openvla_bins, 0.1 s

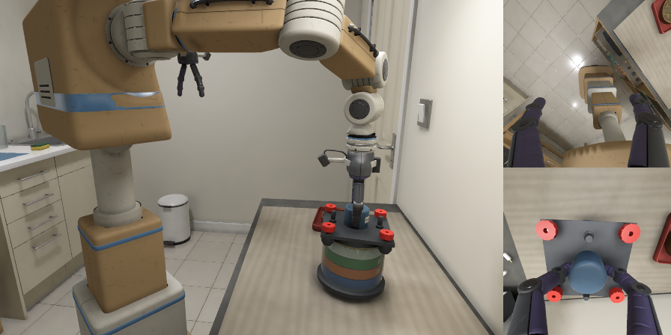R 231 106 699, 1 97 26, 28 -25 93, 43, tips 0 -30 145, 0 30 146. L -214 -261 1095, 1 97 25, 65 18 -73, 126, tips 0 75 146, 0 -74 147. Base. Camera 467, -2 -97 -25

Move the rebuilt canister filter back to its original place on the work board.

137 130 119 129 127 128 58 128 128 128 128 128 128 128 128 128 128 128 128 255 128 128 128 128 128 128 128 128 128
